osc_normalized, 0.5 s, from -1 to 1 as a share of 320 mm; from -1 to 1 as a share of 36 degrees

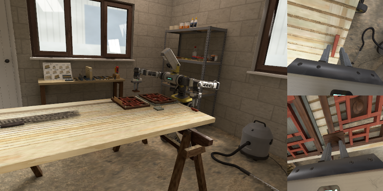R 540 -40 876, 0 0 -100, 100 0 0, 24. L 170 487 809, 0 0 -100, -100 0 0, 30. Base. Camera 1471 1655 1312, -50 -83 -25, -86 51 6

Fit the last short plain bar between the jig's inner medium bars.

[0.000, 0.000, 0.000, 0.000, 0.000, 0.000, 1.00, 0.001, 0.028, -0.118, 0.000, 0.000, 0.000, 0.46, 0.000, 0.000, 0.000]
